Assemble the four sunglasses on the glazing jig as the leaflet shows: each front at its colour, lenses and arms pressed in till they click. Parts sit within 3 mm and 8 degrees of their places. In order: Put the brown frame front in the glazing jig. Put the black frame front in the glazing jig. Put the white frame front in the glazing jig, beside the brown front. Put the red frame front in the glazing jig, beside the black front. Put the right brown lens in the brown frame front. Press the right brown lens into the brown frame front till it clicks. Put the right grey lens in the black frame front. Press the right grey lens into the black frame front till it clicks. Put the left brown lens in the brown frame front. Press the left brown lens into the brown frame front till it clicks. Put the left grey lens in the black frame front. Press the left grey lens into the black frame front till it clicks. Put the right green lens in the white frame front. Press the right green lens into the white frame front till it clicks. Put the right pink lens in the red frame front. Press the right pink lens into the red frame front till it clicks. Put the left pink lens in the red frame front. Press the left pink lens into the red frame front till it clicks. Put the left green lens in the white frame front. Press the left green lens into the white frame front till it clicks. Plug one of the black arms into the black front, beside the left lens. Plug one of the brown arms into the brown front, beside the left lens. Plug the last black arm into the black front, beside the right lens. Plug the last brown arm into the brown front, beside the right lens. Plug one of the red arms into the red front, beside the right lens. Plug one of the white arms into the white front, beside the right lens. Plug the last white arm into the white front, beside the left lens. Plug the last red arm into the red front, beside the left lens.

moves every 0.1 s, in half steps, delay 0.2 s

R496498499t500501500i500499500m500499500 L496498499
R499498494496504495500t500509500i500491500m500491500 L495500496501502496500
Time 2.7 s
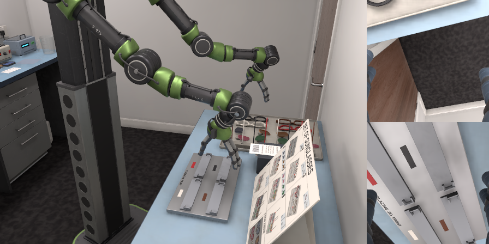C525 R528659512500600500582500443126t500425646i512574647m488574647e464576525 L588659660500600500418500557126t500575645i512426647m488426647e517586641

R507496488491510485500t500512500i500488500m500488500 L496504492502508491500
R510488475484518472500t500511500i500489500m500489500 L490506480504514485500
R508474463479526459500t500510499i500490499m500490499 L480506464506522479500
R500452447473526449500t500511500i500489500m500489500 L465500448508526473500
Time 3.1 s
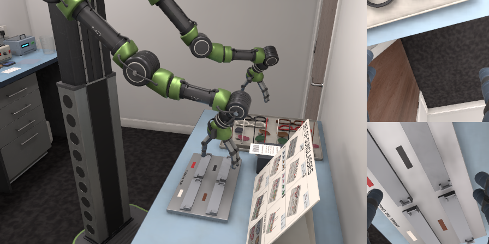C525 R530659511506600496579493440109t500436646i512562647m488562647e460580526 L588660659503600501420502559126t500575645i512426647m488426647e514588640

R488422427470518441500t500511500i500489500m500489500 L444488429510526470500
R486402403464500442500t500512500i500488500m500488500 L425480417510524470500
R496398381462476458500t500511500i500489500m500489500 L410476410509520472500
R510408366460454477500t500511500i500489500m500489500 L403478413507518475500
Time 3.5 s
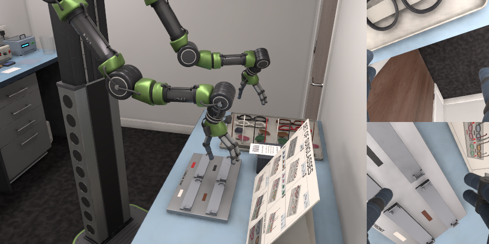C525 R530649500533592479566462436083t500449646i512549647m488549647e442593529 L581659649519598504430510570126t500575645i512426647m488426647e496598635

R516426361461434498500t500511500i500488500m500488500 L399484415503514477500
R506442364463422512500t500512500i500488500m500488500 L398488416499510479500
R482452373469414521500t500512500i500488500m500488500 L394490421495508481500
R455456382474412528500t500508498i500494499m500494499 L392488424492508484500
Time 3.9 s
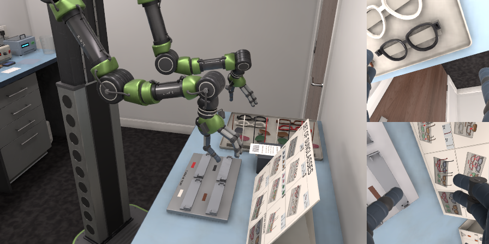C525 R533636478548584474577445468055t500463646i512535647m488535647e442592523 L566656636532595505438517576126t500575645i512426647m488426647e473604633

R429458390478412536500t500502500i500498500m500498500 L388488429490508487500
R409458395483414542500t500508498i500494499m500494499 L386486432487508487500
R394454398485418549500t500521494i500483496m500483496 L385486437485506491500
R382452401491422554500t500503500i500497500m500497500 L384484441483506492500
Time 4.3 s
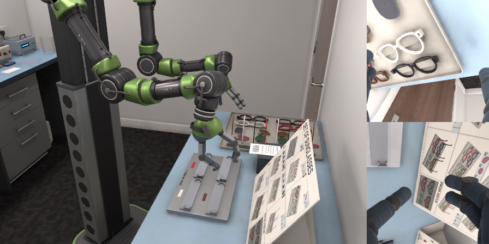C525 R524629460544589486589458516041t500471645i512529647m488529647e443588516 L549654623540591499443526578126t500575645i512426647m488426647e454605637

R371446406495430559500t500494502i500503501m500503501 L385482447481506495500
R365442414501436561500 L381478454480506497500
R359436421502446562500 L380474463477506500500
R356432427507454563500 L376470470474506505500
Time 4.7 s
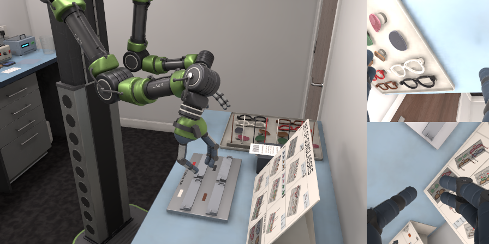C525 R504621444519598496583486554034t500474645i512525646m488525646e443586508 L530652614544589490447535577126t500575645i512426647m488426647e439602646

R355430436510462563500i500501500m500501500 L376468478471504508500
R353428445514468561500 L377466483469504511500
R353426452516472561500 L379464487467504513500
R353428458519478560500 L386464491469504514500
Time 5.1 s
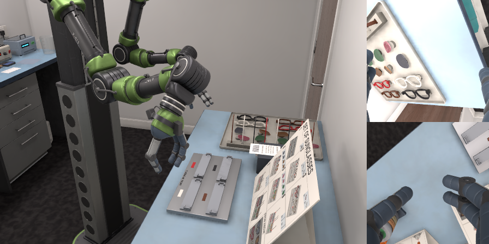C525 R481611433486599501569509572037t500472645i512527647m488527647e441583502 L511647609541588476447545572126t500575645i512426647m488426647e426595658

R361430464520482556500 L398466495473502512500
R378438469518484549500 L417472497479502511500
R405452475514488538500 L437478497483500509500
R435466483508492526500 L458484498488500506500
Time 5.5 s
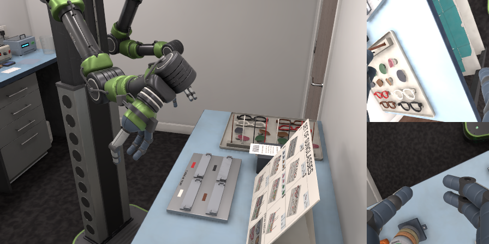C525 R458600427457590508555519581038t500472645i512527647m488527647e438582498 L494641607535586462445552566126t500575645i512426647m488426647e415586669

R463482492
R483490499502498507500 L489496501
hold
hold
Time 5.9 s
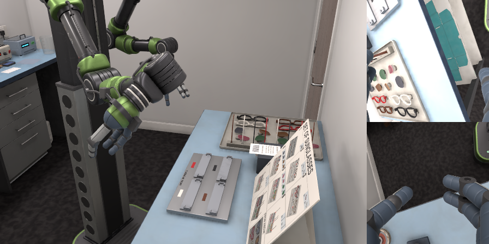C525 R449595424447584510550522584038t500472645i512527647m488527647e437582496 L489639607533585458444553563126t500575645i512426647m488426647e412583672

R499498502
hold
hold
L498500503
R498498503
hold
L498500503
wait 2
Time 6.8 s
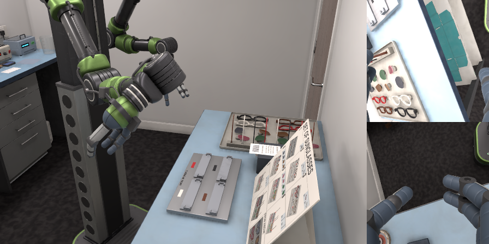C525 R449595424446584510550522584038t500472645i512527647m488527647e437582496 L488639607533584458444553563126t500575645i512426647m488426647e412583673

hold
B500501501
B501505507
B502511517
B502518528
B503524538
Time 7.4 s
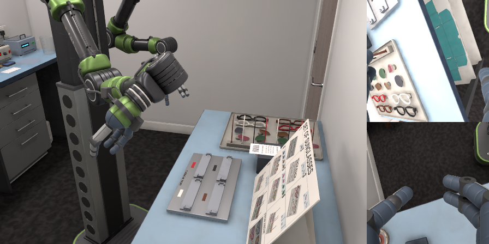C525 R454596426446584509548522585038t500472645i512527647m488527647e441582499 L489639610534585459442553562126t500575645i512426647m488426647e412582674

B504531547
B504536555
B504541562
R496496505 B505544569
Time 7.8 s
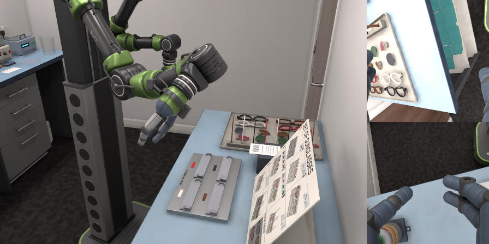C525 R486595444445584501536522591038t500472645i512527647m488527647e462582513 L496639630539585464434553553126t500575645i512426647m488426647e409582683

B505548574
B504550577
B504552580
B505553581
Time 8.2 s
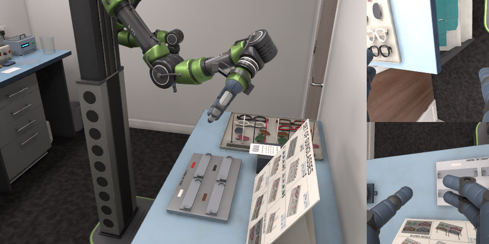C525 R530595479446584490516522596038t500472645i512527647m488527647e492582542 L500639663546585473424553538126t500575645i512426647m488426647e404582697

B505553581
B504551579
B504549576
B505546571
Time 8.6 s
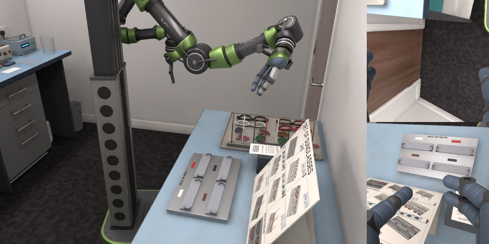C525 R570595529450584477492522597038t500472645i512527647m488527647e517583581 L496640701551585484417553519126t500575645i512426647m488426647e395582710

B505543566
L497498498500500500500 B504538559
B503533552
B503528543
